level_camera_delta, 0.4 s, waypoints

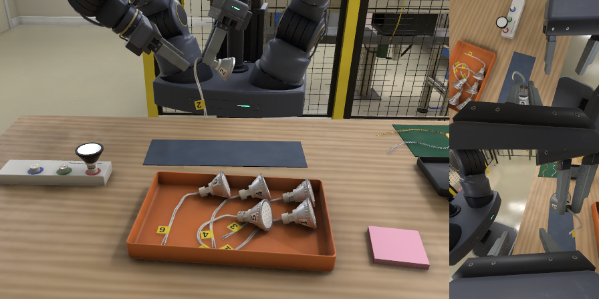R -97 287 931, 74 65 19, 25 -1 -97, 64. L -33 258 855, -40 90 -19, -20 12 97, 16. Camera 450, 0 48 88, 100 0 0

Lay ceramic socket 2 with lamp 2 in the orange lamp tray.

R439491521487499552500 L514511343473511470484
